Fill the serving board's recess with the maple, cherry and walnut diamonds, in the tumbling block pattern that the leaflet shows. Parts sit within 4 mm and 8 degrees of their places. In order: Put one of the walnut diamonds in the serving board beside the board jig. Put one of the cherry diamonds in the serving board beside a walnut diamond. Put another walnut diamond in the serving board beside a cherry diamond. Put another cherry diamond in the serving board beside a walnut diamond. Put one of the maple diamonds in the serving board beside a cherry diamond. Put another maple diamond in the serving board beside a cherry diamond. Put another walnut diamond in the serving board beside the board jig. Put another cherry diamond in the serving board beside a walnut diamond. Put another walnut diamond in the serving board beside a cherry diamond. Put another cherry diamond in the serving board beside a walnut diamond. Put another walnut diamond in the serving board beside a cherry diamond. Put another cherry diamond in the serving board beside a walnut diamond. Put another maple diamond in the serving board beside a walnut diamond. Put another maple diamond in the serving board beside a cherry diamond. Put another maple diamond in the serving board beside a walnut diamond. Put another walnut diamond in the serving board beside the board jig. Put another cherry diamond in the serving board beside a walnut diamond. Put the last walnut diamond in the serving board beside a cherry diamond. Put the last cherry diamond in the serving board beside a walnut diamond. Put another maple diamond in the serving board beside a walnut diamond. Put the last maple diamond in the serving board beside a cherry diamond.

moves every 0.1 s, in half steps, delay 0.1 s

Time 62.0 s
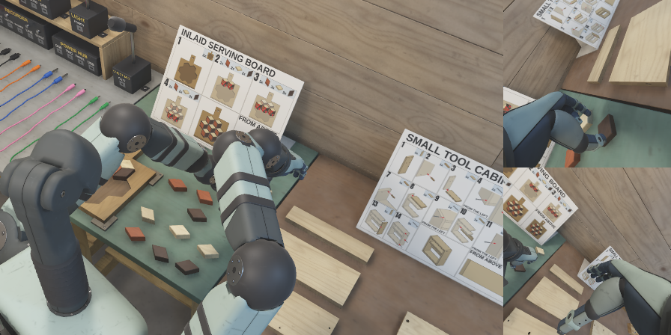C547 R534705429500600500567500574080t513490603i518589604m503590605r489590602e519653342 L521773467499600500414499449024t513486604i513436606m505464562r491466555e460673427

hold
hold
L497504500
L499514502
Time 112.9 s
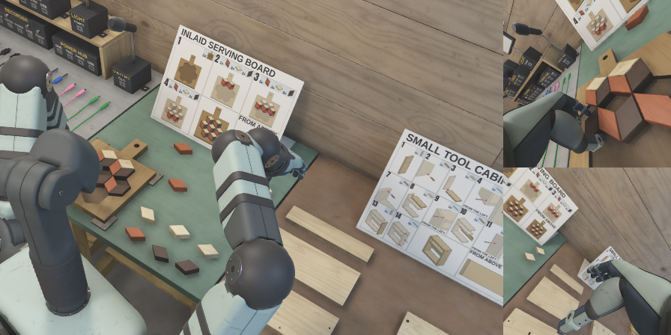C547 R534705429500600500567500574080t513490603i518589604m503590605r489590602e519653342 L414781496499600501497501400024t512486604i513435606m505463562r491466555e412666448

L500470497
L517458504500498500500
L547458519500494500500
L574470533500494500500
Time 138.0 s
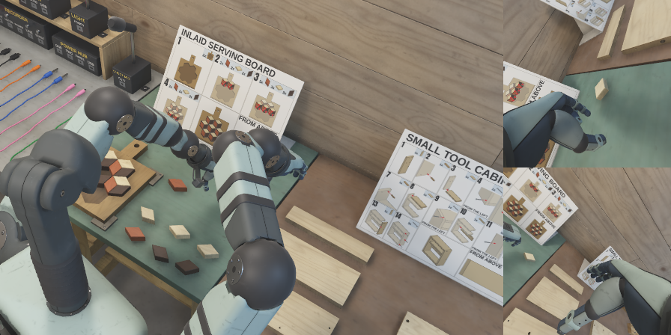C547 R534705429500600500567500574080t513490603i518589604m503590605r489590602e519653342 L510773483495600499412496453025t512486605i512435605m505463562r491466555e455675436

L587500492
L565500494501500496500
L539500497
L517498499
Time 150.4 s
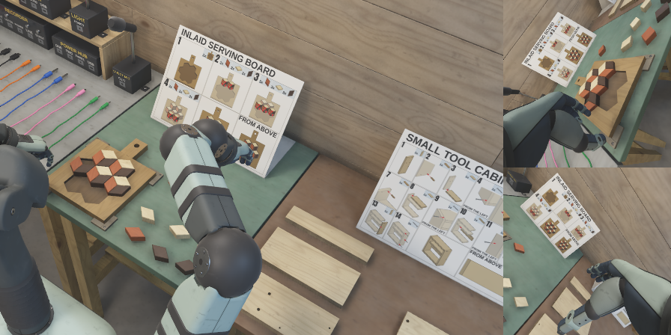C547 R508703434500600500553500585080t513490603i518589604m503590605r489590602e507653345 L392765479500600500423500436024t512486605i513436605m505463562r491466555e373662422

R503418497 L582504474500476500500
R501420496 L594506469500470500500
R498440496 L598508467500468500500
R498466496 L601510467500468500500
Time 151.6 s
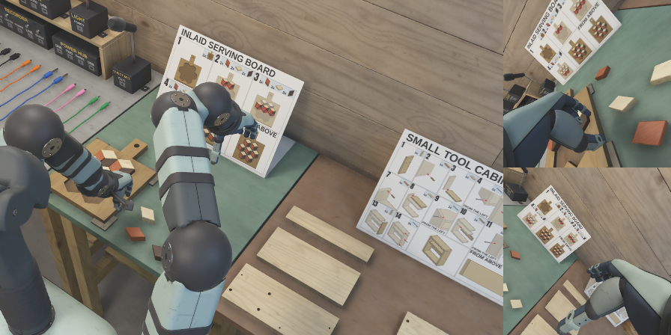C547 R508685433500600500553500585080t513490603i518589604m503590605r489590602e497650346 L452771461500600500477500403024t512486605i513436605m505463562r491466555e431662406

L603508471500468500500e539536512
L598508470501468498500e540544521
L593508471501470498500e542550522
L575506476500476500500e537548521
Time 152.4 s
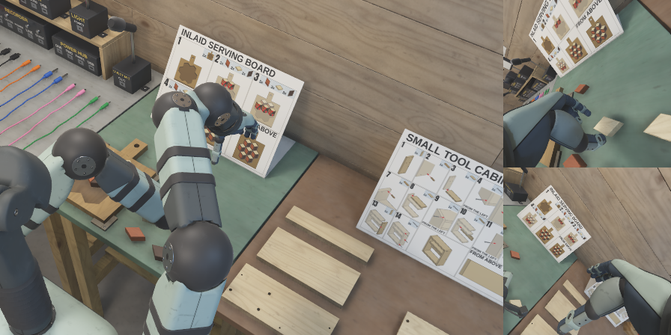C547 R508685434500600500553500585080t513490603i518589604m503590605r489590602e497650346 L483773451500600500511500401024t512486605i513436605m505463562r491466555e443675411

hold
hold
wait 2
L496500502
hold
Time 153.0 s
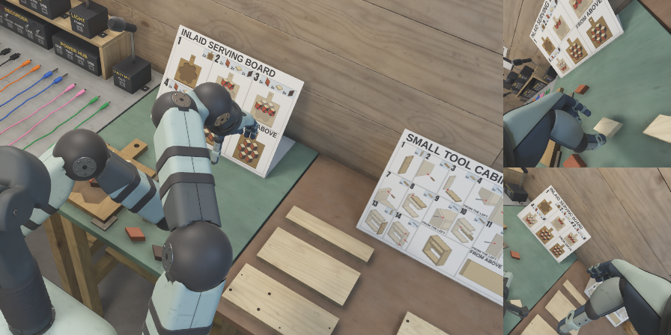C547 R508685433500600500553500585080t513490603i518589604m503590605r489590602e497650346 L483773451499600500511500401024t512486605i513436605m505463562r491466555e443675411

hold
L498498499
hold
L498502499
L500510500501498498500
L502522501e506524521
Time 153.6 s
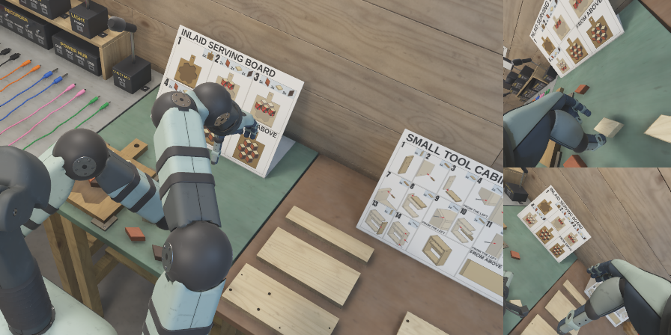C547 R508685433500600500553500585080t513490603i518589604m503590605r489590602e497650346 L483774452500600500511500401024t512486605i513436605m505463562r491466555e444676411

L504532501498498499500e506536534
L502538501498498499500e506540534
L500532500e506534524
L498520499e504526517
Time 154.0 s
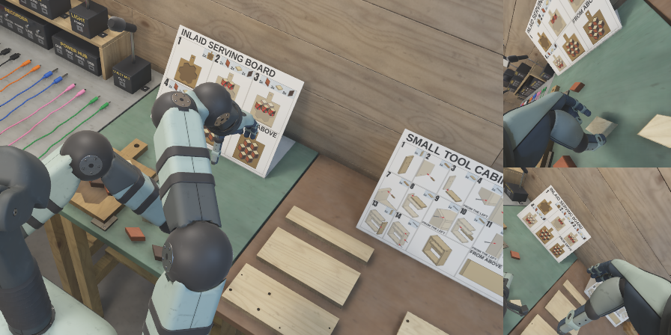C547 R508685434500600500553500585080t513490603i518589604m503590605r489590602e497650346 L483781452500600500513500401024t512486605i513436605m505463562r491466555e445683417

L500508497
hold
hold
hold
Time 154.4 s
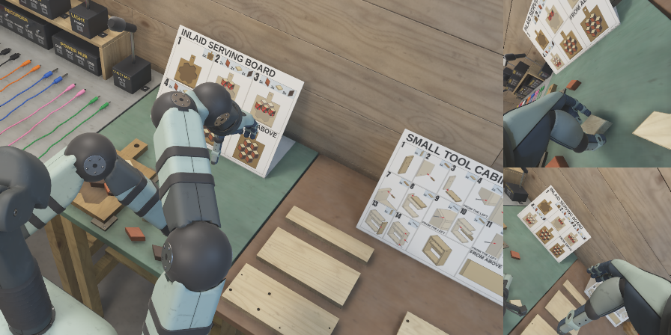C547 R508685433500600500553500585080t513490603i518589604m503590605r489590602e497650346 L483783452500600500513500401024t512486605i513436605m505463562r491466555e445684418

Lt501497500i500503500
Lt501494500i500505500
Lt500494500i500505500
Lt500495500i500505500
Lt500496499i500504499
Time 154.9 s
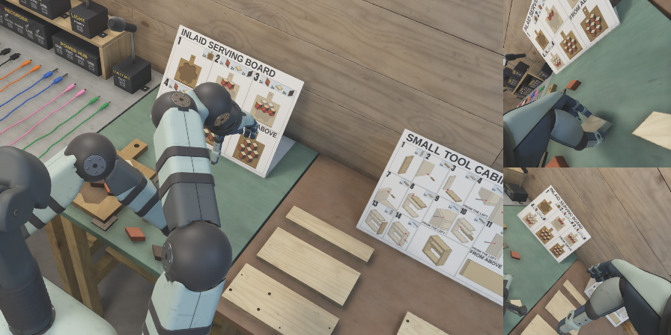C547 R508685433500600500553500585080t513490603i518589604m503590605r489590602e497650346 L483783452500600500513500401017t513481605i513440606m506463562r491466555e445684418

Lt501492498i501509498m500500498r500500498
Lt501486496i502514496m500500497
Lr500500497
L498492499t501486496i502514496m500500497
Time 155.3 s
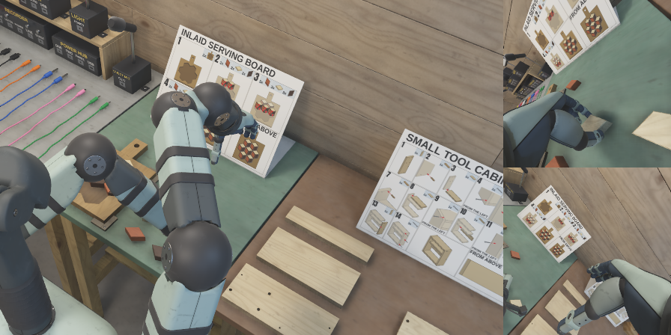C547 R508685434500600500553500585080t513490603i518589604m503590605r489590602e497650346 L483783452500600500513500401015t513480604i513441605m506463560r491466553e445684418

L497476500m500500497r500500498
L492458504r500500498
L476442513498502499500m500500497r500500498
L456442528496504499500
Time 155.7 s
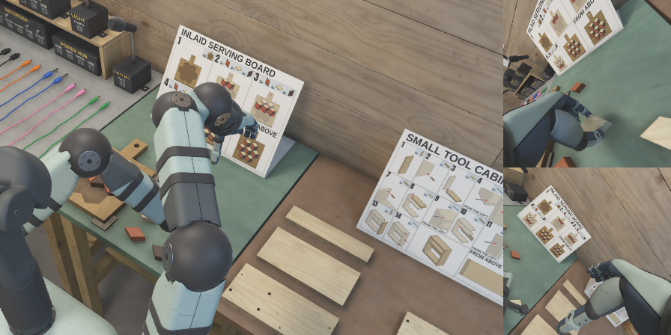C547 R508685433500600500553500585080t513490603i518589604m503590605r489590602e497650346 L482775454501600500512500401015t513480604i513442605m506463557r491466551e441678418

L433464546494504498500m500500498r500499498
L417486558495504496500m500500498r500499498
L412498564495506496500
L412498564495506496500m500499498r500499498
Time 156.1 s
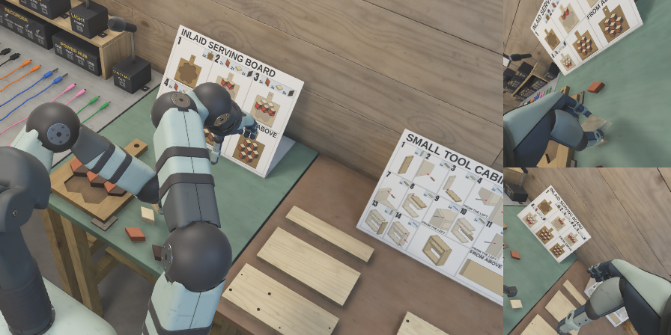C547 R508685434500600500553500585080t513490603i518589604m503590605r489590602e497650346 L466771465503600496508496400015t513480604i513442605m506463554r491465549e424672426

L412498562495504496500
L412496562495504496500
L412496562495506496500
L413496563495506496500
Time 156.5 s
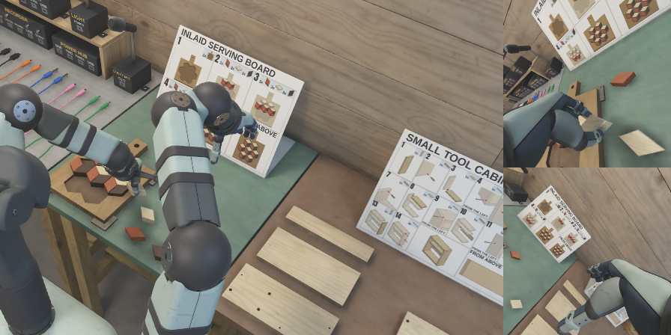C547 R508685434500600500553500585080t513490603i518589604m503590605r489590602e497650346 L448771479505600492504491400015t513480604i513442605m506462553r491464547e405671434

L413498563497504497500e415516523
L415498561496504499500
L413498560496506499500
L416496560495506496500
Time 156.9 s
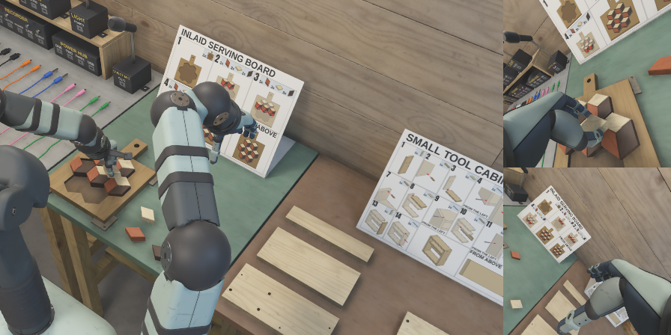C547 R508685434500600500553500585080t513490603i518589604m503590605r489590602e497650346 L430771492507599488500488401015t513480604i513442605m506462553r491464547e388674437

L417496558495504496500
L428500552497504497500
L449510536498504499500
L470512520
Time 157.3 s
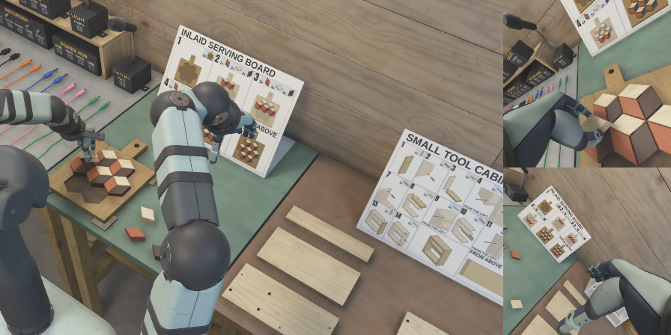C547 R507685434500600500553500585080t513490603i518589604m503590605r489590602e497650346 L415772503509598484497484401015t513480604i513442605m506462553r491464547e378678439

L489506507
hold
L501498496500500500500
hold
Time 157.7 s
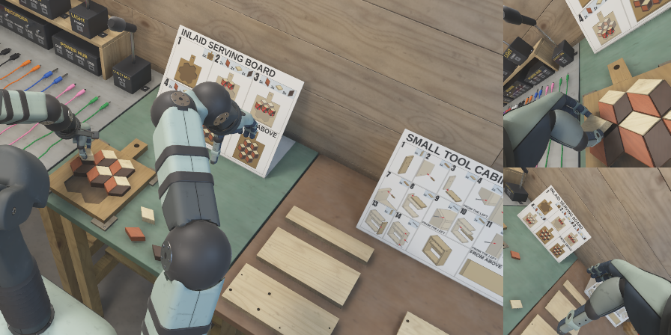C547 R508685434500600500553500585080t513490603i518589604m503590605r489590602e497650346 L414773505509598484496484401015t513480604i513442605m506462553r491464547e377679440

hold
hold
hold
L502496494
hold
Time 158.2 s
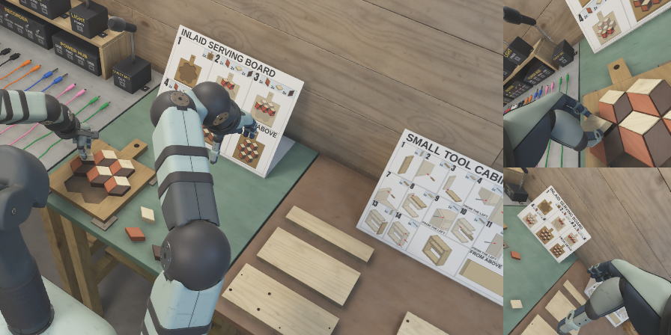C547 R508685434500600500553500585080t513490603i518589604m503590605r489590602e497650346 L414773505509598484497484401015t513480604i513442605m506462553r491464547e377679439

hold
L503498497
hold
hold
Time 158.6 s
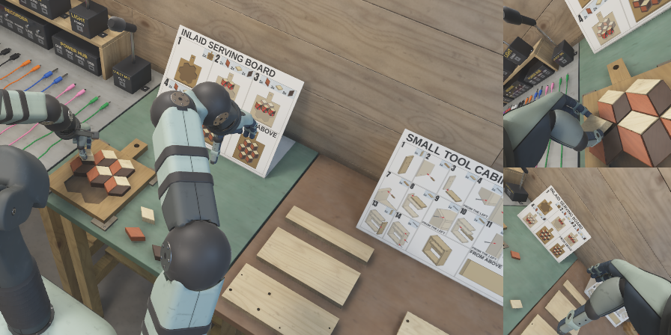C547 R508685434500600500553500585080t513490603i518589604m503590605r489590602e497650346 L414773504509598484496484401015t513480604i513442605m506462553r491464547e378679439

L498502499
L498506499500498503500
L498506499
L501504498
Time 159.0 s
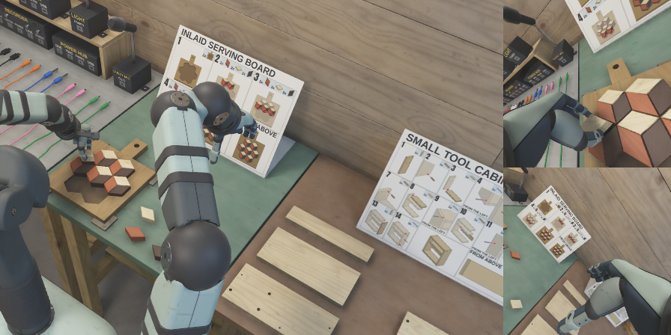C547 R508685434500600500553500585080t513490603i518589604m503590605r489590602e497650346 L414774504508598484497484401015t513480604i513442605m506462553r491464547e379680440

L501502498
L500504497t502487497r500499499
L501506496
L501508496
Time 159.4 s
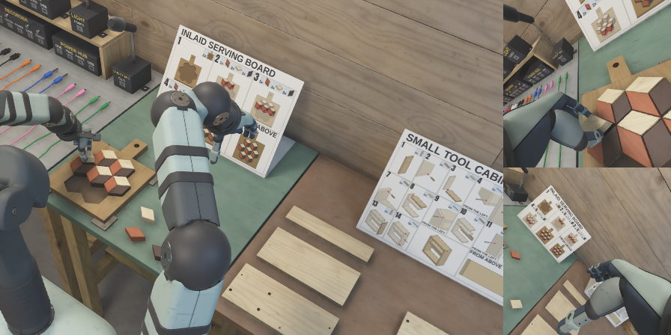C547 R508685434500600500553500585080t513490603i518589604m503590605r489590602e497650346 L414775505508598484498484401015t513480604i513442605m506462553r491464547e379681441

L501510496
L501510496
L501510496
hold
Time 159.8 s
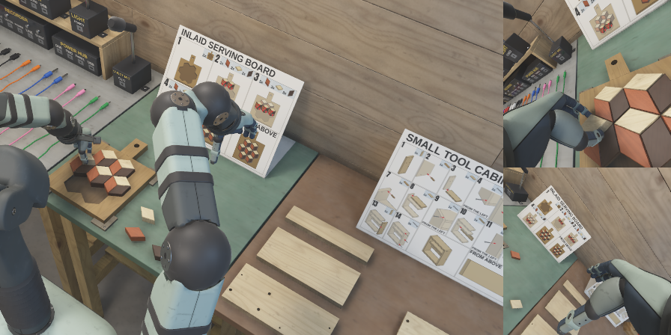C547 R508685434500600500553500585080t513490603i518589604m503590605r489590602e497650346 L414778504507598484498484401015t514480604i513442605m506462553r491463546e379682441

hold
hold
Lt500492499i500508499
Lt500499500i500501500
L501498498t500501500i500499500
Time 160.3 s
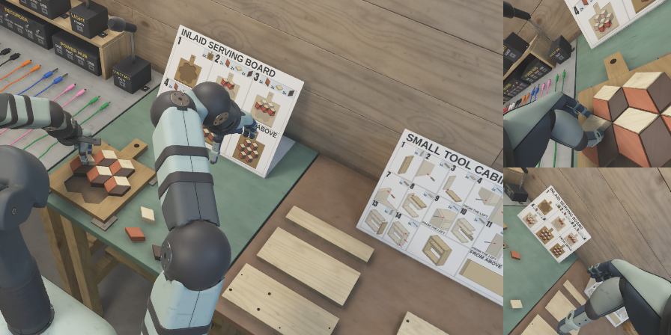C547 R508685434500600500553500585080t513490603i518589604m503590605r489590602e497650346 L414778504508598484498484401016t514480604i513441605m506462553r491463546e379682441

hold
Lt500501500i500499500
Lt500501500
Lt500503500i500497500
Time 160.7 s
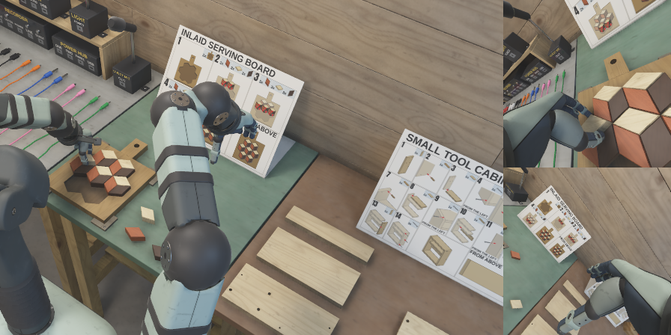C547 R508685434500600500553500585080t513490603i518589604m503590605r489590602e497650346 L414778504508598484498484401018t514482604i513440605m506462553r491463546e379682441

hold
Lt500503500m500501502r500501502
Lm500500505r500502505
L500498497i500499500m500500505r500502506
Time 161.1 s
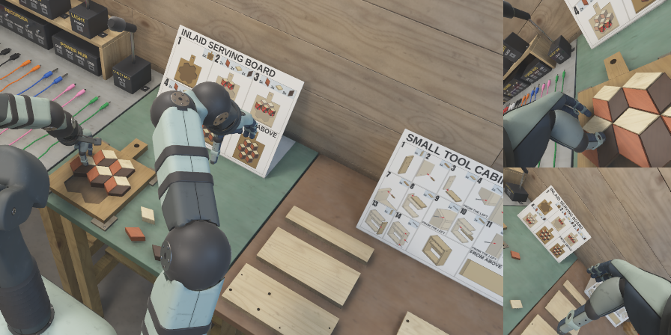C547 R508685434500600500553500585080t513490603i518589604m503590605r489590602e497650346 L414778504508598484498484401022t513485604i513437605m506463554r491464547e379682441

Lt499501500m500500505r500502506
Lm500500505r500501504
Lm500501504r500500503
Li500499500
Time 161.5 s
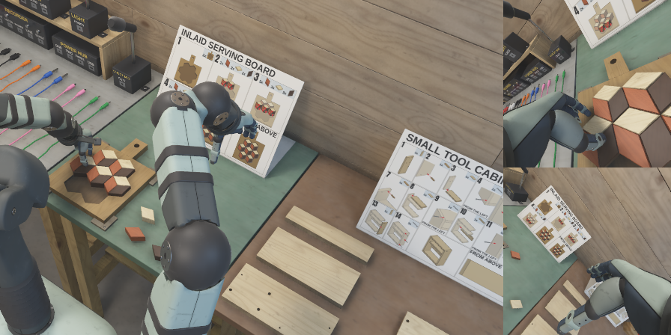C547 R508685434500600500553500585080t513490603i518589604m503590605r489590602e497650346 L414778504507598484498484401023t513486604i513436605m506463560r491466554e379682441

L501490496
L504472493503502500500
L518462479503506500500m500500501
L543468455503512500500
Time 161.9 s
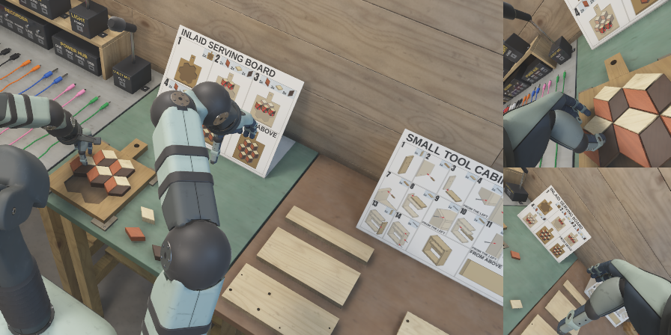C547 R508685434500600500553500585080t513490603i518589604m503590605r489590602e497650346 L415775504508599485497485401024t513486604i513435605m506464562r491466555e378679439

L565482435504516501500
L576492422504518501500e523480491
L579498418504520501500e531484494
L579500418504520501500e539484494
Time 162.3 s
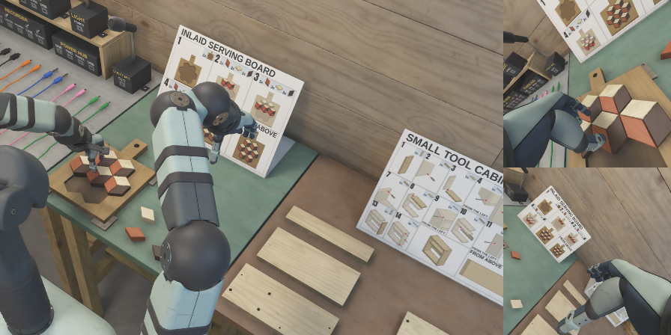C547 R508685434500600500553500585080t513490603i518589604m503590605r489590602e497650346 L428772490506599487485488402024t513486604i513435605m506464563r491466555e383674437

L579500418504520501500
L579500418504520501500
L579500418506520500500
L578500417506520500500
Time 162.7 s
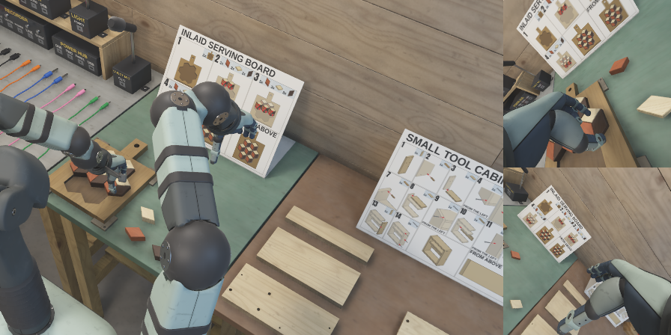C547 R508685434500600500553500585080t513490603i518589604m503590605r489590602e497650346 L444772473503599490471492405024t513486604i513435605m506464563r491466555e394670434

L578500417504520501500
L579500418504520501500
L579502418503522500500
L579500418503520500500
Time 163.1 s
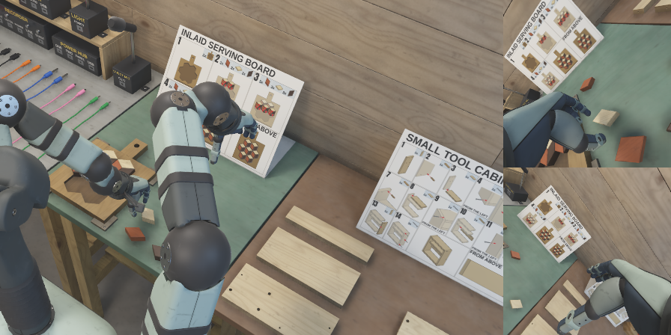C547 R508685434500600500553500585080t513490603i518589604m503590605r489590602e497650346 L461772456501600494457495410024t513486604i513435605m506464563r491466555e410668429

L577500418504520501500
L577500418504520501500e575504466
L578500419506520500500e571508465
L576502422506520500500
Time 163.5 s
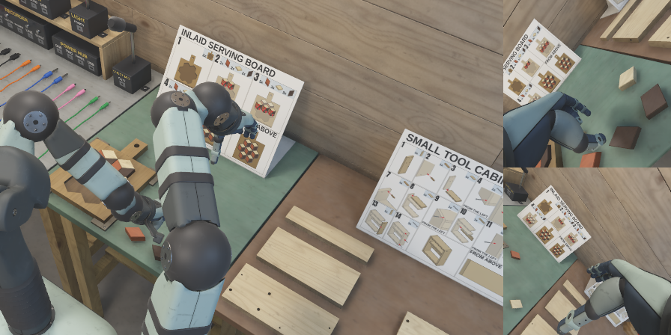C547 R508685433500600500553500585080t513490603i518589604m503590605r489590602e497650346 L477772439500600497444497417024t513486604i513435605m506464563r491466555e426668421

L565502432504518501500
L547500448503512500500
L528498466501508498500
L513498485
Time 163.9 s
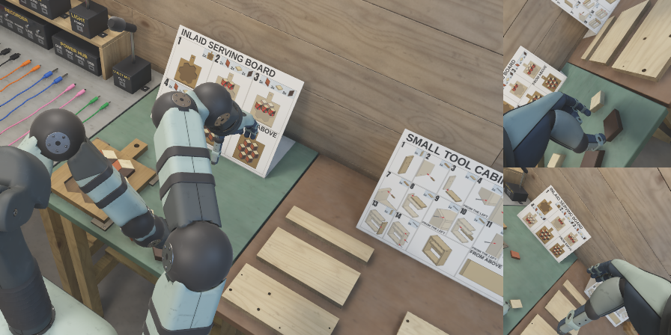C547 R508685433500600500553500585080t513490603i518589604m503590605r489590602e497650346 L490773427500600500435500424024t513486604i513435605m506464563r491466555e435669414

hold
hold
hold
hold
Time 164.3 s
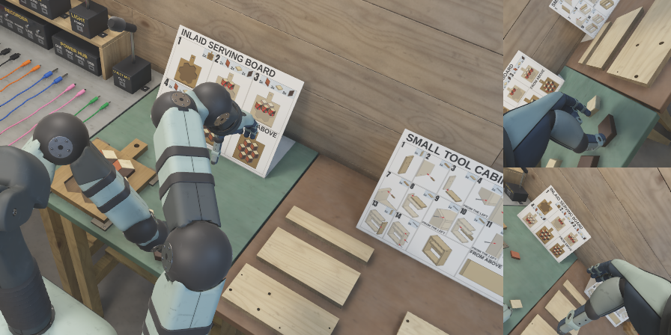C547 R508685434500600500553500585080t513490603i518589604m503590605r489590602e497650346 L491773426500600500434500425024t513486604i513435605m506464563r491466555e435669414

hold
L494500500
hold
hold
hold
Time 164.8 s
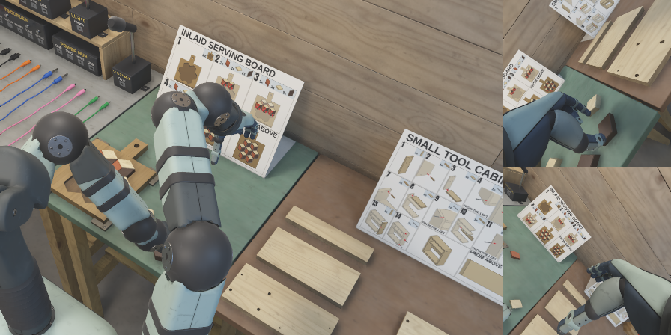C547 R508685434500600500553500585080t513490603i518589604m503590605r489590602e497650346 L490773426500600500434500425024t513486604i513435605m506464563r491466555e435669414

L498508499
L500520500
L501532498500498500500
L500538500
L498536499
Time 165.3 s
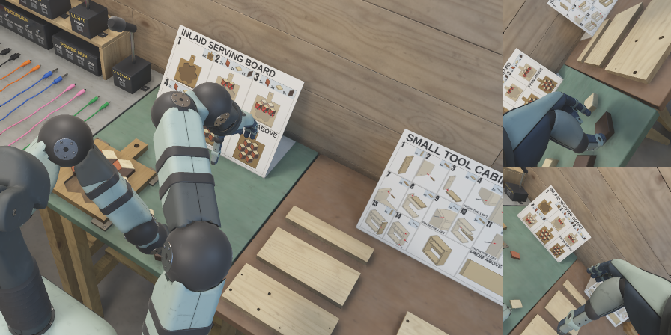C547 R508685433500600500553500585080t513490603i518589604m503590605r489590602e497650346 L490778426500600500435500424024t513486604i513435605m506464563r491466555e439673415

L498526499
L498514499
hold
hold
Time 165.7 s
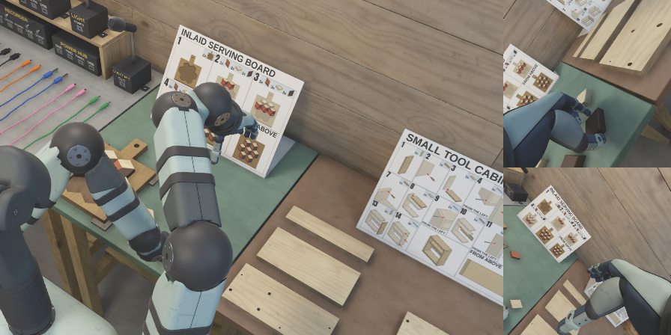C547 R508685434500600500553500585080t513490603i518589604m503590605r489590602e497650346 L491783426500600500435500424024t513486604i513435605m506464563r491466555e441676415

hold
Lt500496500i500503500
Lt500495500i500504500
L498496499t500495500i500504500
Lt500496500i500504500
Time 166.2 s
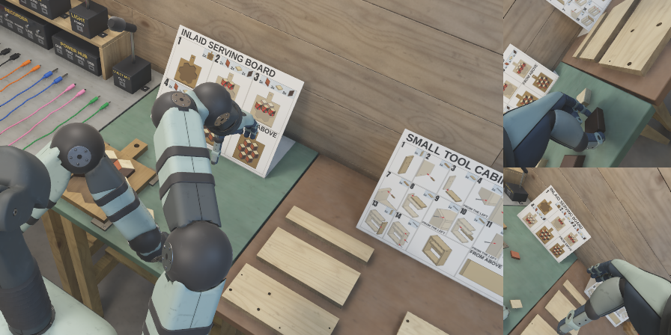C547 R508685433500600500553500585080t513490603i518589604m503590605r489590602e497650346 L491783426500600500435500424018t513482604i513439605m506464563r491466555e441676415

Lt500496500i500504500
Lt500496499m500500499
L498500499t501491498i501509498m500500498r500500498
Lt501487496i502513496m500500497
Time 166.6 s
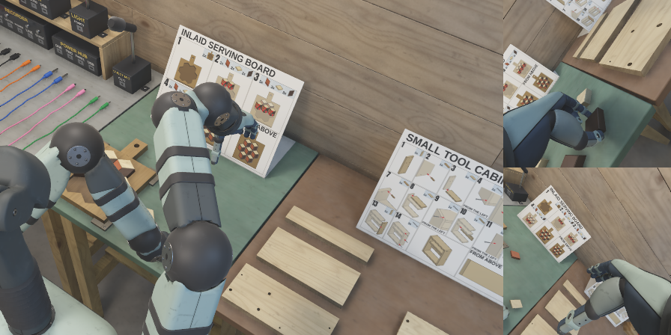C547 R508685433500600500553500585080t513490603i518589604m503590605r489590602e497650346 L491783426500600500435500424015t513480604i513440605m506464562r491466555e441676415

L498490499m500500497r500500498
L498472499t501486497i502514497m500500497r500500498
L486454507500494500500i501513497m500500497r500500498
L465446523502486501500r500500498
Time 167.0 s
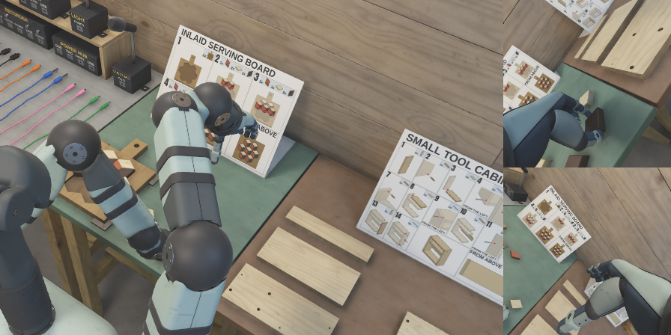C547 R508685434500600500553500585080t513490603i518589604m503590605r489590602e497650346 L490778427500600500436500423014t513479604i514441605m506464558r491466552e438672415

L441456539500480500500m500500497r500500498
L422476552500476500500
L413492560500474500500m500500497r500499498
L412498562500474500500
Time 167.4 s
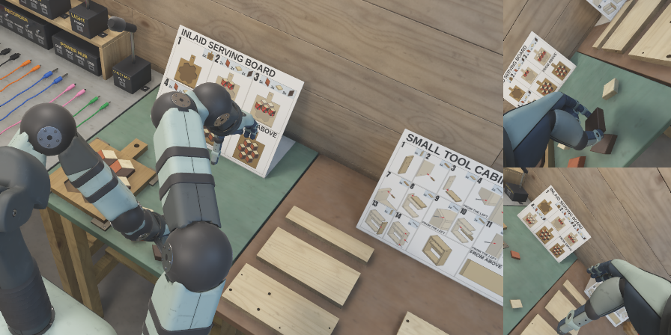C547 R508685433500600500553500585080t513490603i518589604m503590605r489590602e497650346 L475772437500600500450500414014t513479604i513441605m506464555r491466550e427666418

L410500560500474500500
L410498560500474500500m500499499r500499498
L410498560502474501500e435502534
L410498560502474501500e433504533
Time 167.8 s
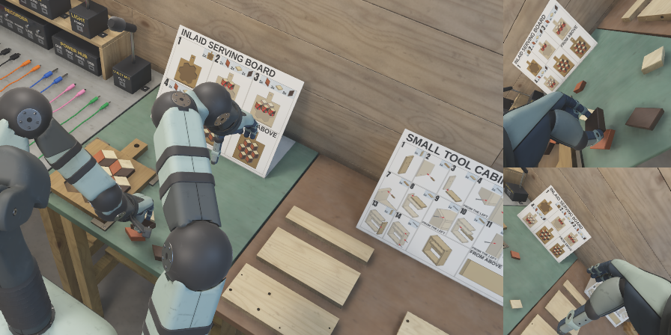C547 R508685434500600500553500585080t513490603i518589604m503590605r489590602e497650346 L457772451500600500467500406015t513479604i513441605m506463553r491464548e414665425

L412498562500474500500
L412498562500474500500
L413498560502474501500
L416498557502476501500
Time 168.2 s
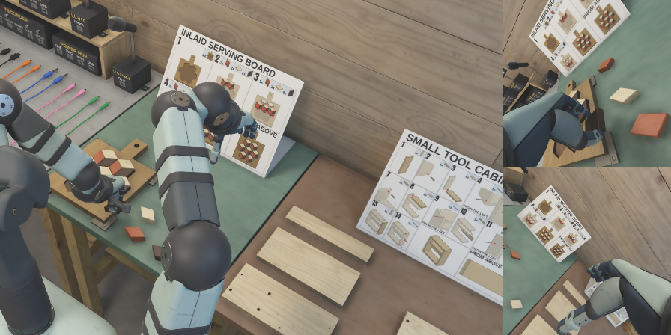C547 R508685434500600500553500585080t513490603i518589604m503590605r489590602e497650346 L438772464500600500485500401015t513479604i513441605m506463553r491464548e400666430

L432502547503480500500
L452510533501484498500
L473512517500490500500
L489506507
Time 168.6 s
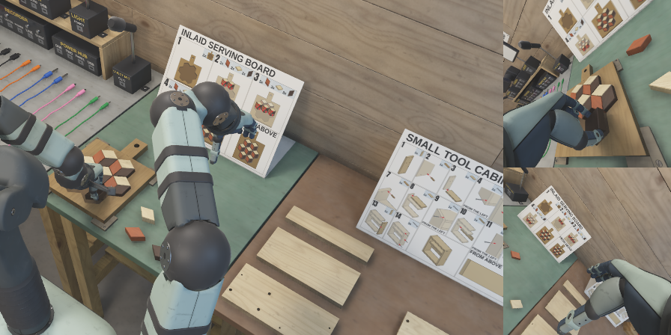C547 R508685434500600500553500585080t513490603i518589604m503590605r489590602e497650346 L427774472501600500497500400015t513479604i513441605m506463553r491464548e392668433

hold
L501498496502500501500
hold
hold
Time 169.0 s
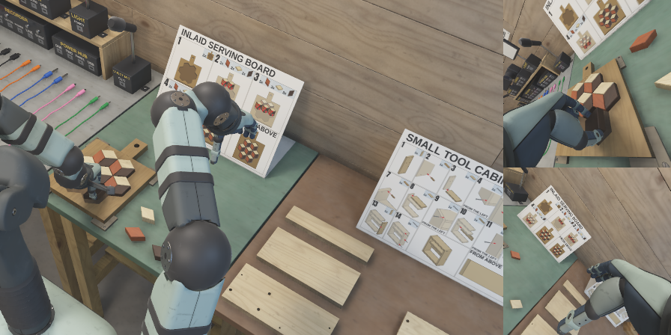C547 R508685434500600500553500585080t513490603i518589604m503590605r489590602e497650346 L427774472500600500497500400015t513479604i513441605m506463553r491464548e393668433

hold
L498500496500502500500
L498502496
L498506496
L500510497
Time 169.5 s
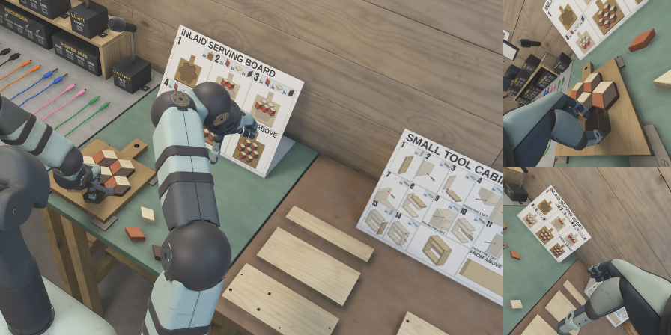C547 R508685434500600500553500585080t513490603i518589604m503590605r489590602e497650346 L426775472500600500496500400015t513479604i513441605m506463553r491464548e392669433

L502510501
L503510503
L501510498
L501508496
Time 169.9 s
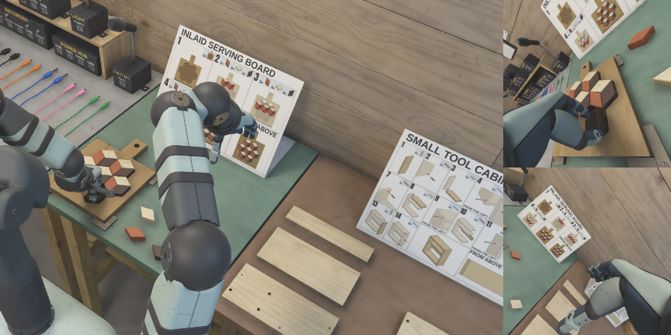C547 R508685434500600500553500585080t513490603i518589604m503590605r489590602e497650346 L427778473500600500497500400015t513479604i513441605m506463553r491464548e394671435

L501508496
L501508496
L500508497
L500506497
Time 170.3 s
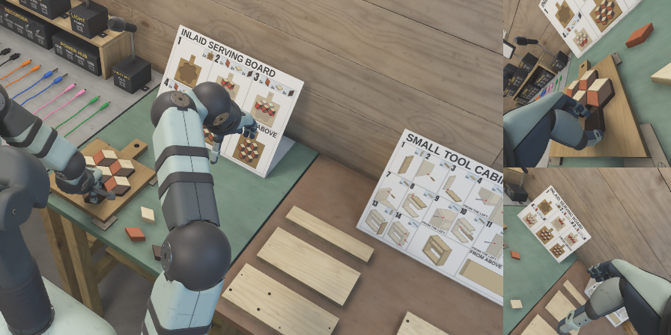C547 R508685434500600500553500585080t513490603i518589604m503590605r489590602e497650346 L427779472500600500496500400015t513479604i513441605m506463553r491464548e395672436

L498504496
hold
hold
L498498499500500500500
